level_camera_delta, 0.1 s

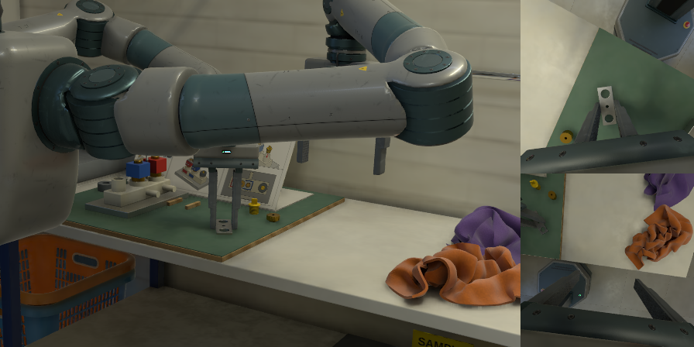R 143 275 1298, 0 100 0, 86 0 -51, 128. L -57 469 1565, 0 100 0, -100 0 -8, 32. Base. Camera 495, 1 23 97, 100 -4 0

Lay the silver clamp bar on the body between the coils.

R500500500500500500500 L493465506500503500468 B500500500
